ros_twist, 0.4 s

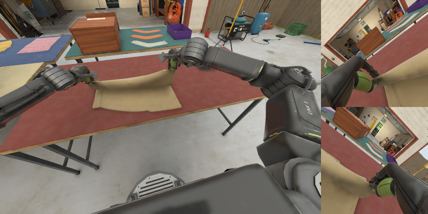R 580 -196 945, 33 0 -94, 94 1 33, 0, tips 17 40 125, 22 54 127, 4 48 125, -12 47 122, -27 49 109. L 652 228 888, 40 0 -91, -91 -1 -40, 2, tips 15 -36 124, 22 -53 126, 9 -53 126, -12 -47 122, -28 -49 109. Base. Head -14 50. Camera 98 -19 1244, 62 -16 -77, -24 -97 0

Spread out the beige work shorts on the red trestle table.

right_twist: {linear: {x: -0.069, y: 0.000, z: -0.100}, angular: {x: 0.01, y: -0.05, z: 0.00}}
right_gripper: {position: 0.000}
right_thumb: {thumb_x: 0.000, thumb_y: 0.000, thumb_z: 0.000}
right_index: {index_x: 0.000, index_y: 0.000, index_z: 0.000}
right_middle: {middle_x: 0.000, middle_y: 0.000, middle_z: 0.000}
right_ring: {ring_x: 0.000, ring_y: 0.000, ring_z: 0.000}
right_little: {little_x: 0.000, little_y: 0.000, little_z: 0.000}
left_twist: {linear: {x: -0.040, y: 0.000, z: -0.057}, angular: {x: 0.01, y: -0.10, z: 0.00}}
left_gripper: {position: 0.000}
left_thumb: {thumb_x: 0.000, thumb_y: 0.000, thumb_z: 0.000}
left_index: {index_x: 0.000, index_y: 0.000, index_z: 0.000}
left_middle: {middle_x: 0.000, middle_y: 0.000, middle_z: 0.000}
left_ring: {ring_x: 0.000, ring_y: 0.000, ring_z: 0.000}
left_little: {little_x: 0.000, little_y: 0.000, little_z: 0.000}
cmd_vel: {linear: {x: 0.000, y: 0.000}, angular: {z: 0.000}}
head: {pan: 0.00, tilt: 0.00}
